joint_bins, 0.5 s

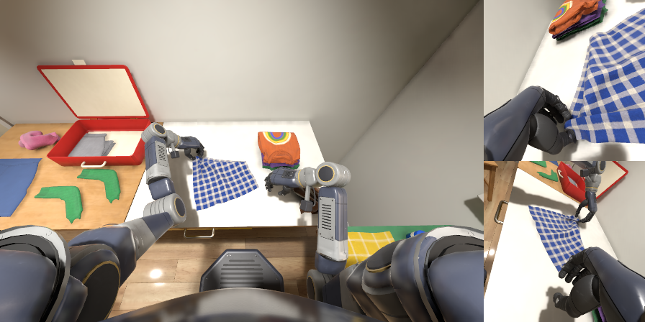R joints 58 3 -51 115 39 -97 -55, 376 -129 852, 2 5 -100, 49 87 5, 25, tips 14 26 124, 21 66 125, 4 67 125, -12 67 122, -27 69 109. L joints 6 39 16 56 25 -84 -75, 589 227 790, 0 0 -100, -58 82 0, 19, tips 15 -30 124, 21 -64 125, 4 -64 125, -12 -64 122, -28 -67 110. Torso joints 579. Base. Head 0 54. Camera 106 0 1430, 58 0 -81, 0 -100 0

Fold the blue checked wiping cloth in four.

124 134 126 123 131 131 131 68 128 128 128 128 128 128 128 128 128 128 128 128 128 128 128 125 125 131 147 125 117 140 68 128 126 128 128 129 128 127 129 128 128 127 128 129 127 127 129 128 128 128 128 128
